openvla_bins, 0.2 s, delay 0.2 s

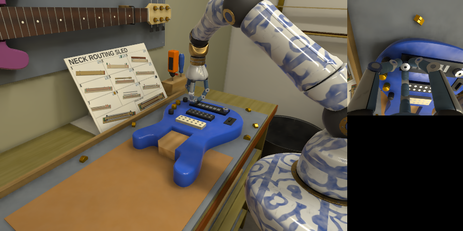R 90 -71 974, -2 88 47, 59 39 -71, 20, tips 0 -16 145, 15 9 146, -18 11 147. Base. Camera 459, 3 -89 -45

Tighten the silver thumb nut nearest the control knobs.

128 128 128 130 59 91 45 128 128 128 128 128 128 128 128 128 128 128 128
